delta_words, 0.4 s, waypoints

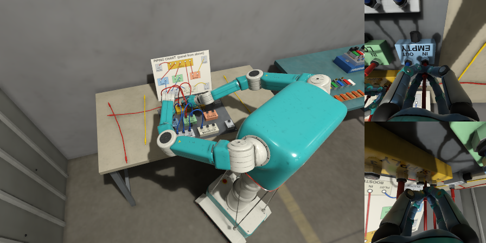R 22 1002 941, -63 66 41, -78 -55 -31, 0, tips 0 -1 120, 6 0 124, 0 12 121, -12 0 121. L -83 994 806, -6 98 20, -50 14 -85, 4, tips 0 7 122, 8 0 122, 0 -10 122, -10 0 122. Base. Camera 1075, 1 79 62, 100 -1 0

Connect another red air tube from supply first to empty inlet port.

R left 1 down 7 tipaway 0t500517486i466500468m501472478r528501478 L down 1 close 4t496484490i474490480m493537464r536492466 B500500500
